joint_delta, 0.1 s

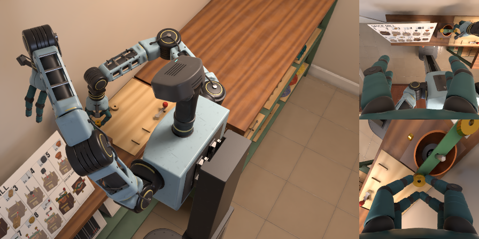R joints 99 31 -104 101 96 -79 30, 457 -85 164, 0 0 -100, 78 63 1, 18, tips 19 -17 130, 19 17 131, -19 6 126, -19 -4 127. L joints 170 24 -138 71 -27 115 -61, 376 213 583, 0 0 -100, 0 -100 0, 112, tips 19 66 131, 19 -66 131, -19 -66 131, -19 66 131. Torso joints 775. Base. Camera -317 835 1572, 27 -59 -76, -85 -51 9

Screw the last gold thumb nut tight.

R508515492526502502838485t499520491i500469484m500483490r500517490 L500500500502500499501500 B500500500
